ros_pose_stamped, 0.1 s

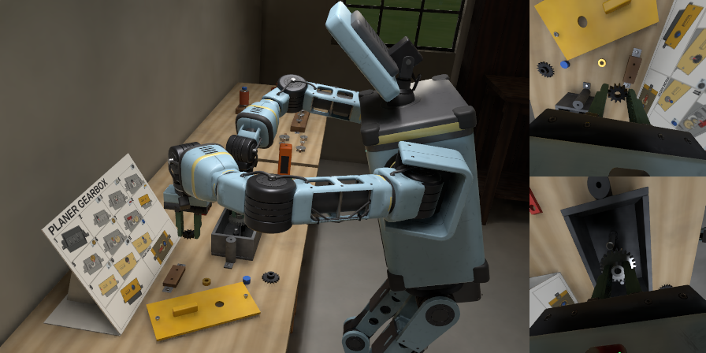R 471 2 98, 1 0 -100, -100 -1 -1, 21. L 562 207 146, 0 1 -100, 100 -2 0, 33. Base. Camera 231 1200 815, 13 -89 -44, -99 -16 4
right_pose: {position: {x: 0.4714, y: 0.0023, z: 0.0980}, orientation: {x: -0.710, y: 0.704, z: -0.002, w: 0.002}}
right_gripper: {position: 0.0211}
left_pose: {position: {x: 0.5624, y: 0.2074, z: 0.1460}, orientation: {x: -0.713, y: -0.701, z: -0.002, w: 0.002}}
left_gripper: {position: 0.0329}
base: {forward: 0.0000, left: 0.0000, turn_left: 0.000}

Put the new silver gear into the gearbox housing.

right_pose: {position: {x: 0.4715, y: 0.0020, z: 0.0879}, orientation: {x: -0.710, y: 0.704, z: -0.002, w: 0.002}}
right_gripper: {position: 0.0002}
left_pose: {position: {x: 0.5623, y: 0.2074, z: 0.1464}, orientation: {x: -0.713, y: -0.701, z: -0.002, w: 0.001}}
left_gripper: {position: 0.0000}
base: {forward: -0.0002, left: 0.0000, turn_left: 0.000}
